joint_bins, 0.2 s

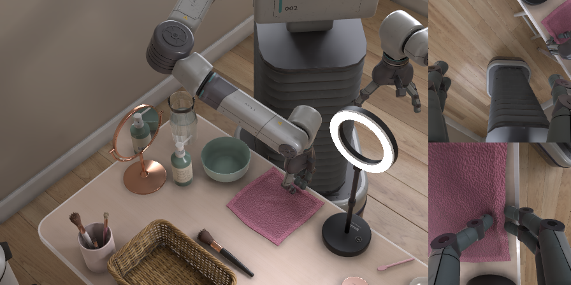R joints 100 29 -113 90 -92 67 109, 529 -90 17, 3 -2 -100, -67 74 -4, 14, tips 0 -17 146, 12 14 147, -12 13 147. L joints 117 41 -96 101 -77 92 -30, 499 118 276, 0 0 -100, 0 -100 0, 126, tips 0 75 145, 12 -74 147, -12 -74 147. Torso joints 206. Camera 1694 -290 1543, -66 -1 -75, 4 100 -4

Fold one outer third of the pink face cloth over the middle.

128 128 128 128 128 128 127 21 128 128 128 128 124 128 128 124 128 128 128 128 128 128 128 128 255 128 128 128 128 128 128 128 128 128 128
